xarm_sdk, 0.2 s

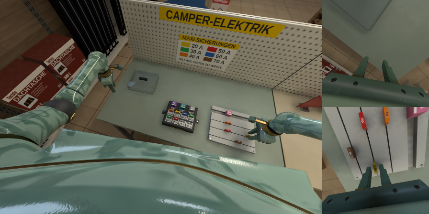R 325 -451 49, 0 1 -100, 99 -13 0, 23. L 481 384 96, 0 0 -100, -93 -37 0, 40. Base. Camera 82 11 686, 47 8 -88, 17 -99 0
right.set_servo_cartesian([325.3, -450.7, 49.5, 179.9, -0.5, 82.3])
right.set_gripper_position(176)
left.set_servo_cartesian([481.5, 383.5, 96.4, 180.0, 0.0, -68.4])
left.set_gripper_position(310)
base.move(0.0, 0.0, 0.0)

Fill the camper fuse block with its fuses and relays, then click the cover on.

right.set_servo_cartesian([324.5, -450.0, 37.1, 179.9, -0.5, 82.3])
left.set_servo_cartesian([481.7, 383.6, 96.3, 180.0, 0.0, -68.4])
base.move(0.0, -0.1, 0.0)
